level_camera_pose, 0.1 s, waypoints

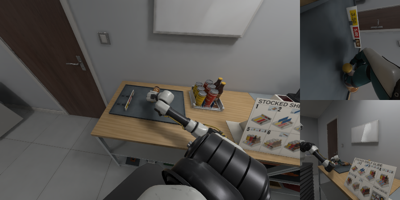R 32 555 572, 17 74 66, -97 0 24, 12, tips 15 28 124, 15 66 125, 7 44 68, -9 40 60, -21 39 55. Base. Head -40 43. Camera 602, 1 70 71, 100 -2 0
R508639393517574566403500524012t500500500i500500500m500500500r500500500l500500500 B500500500 E500500

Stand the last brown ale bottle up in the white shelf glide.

R508635393515579560403500524000t502516495i502484495m500500499l500500499 E501500
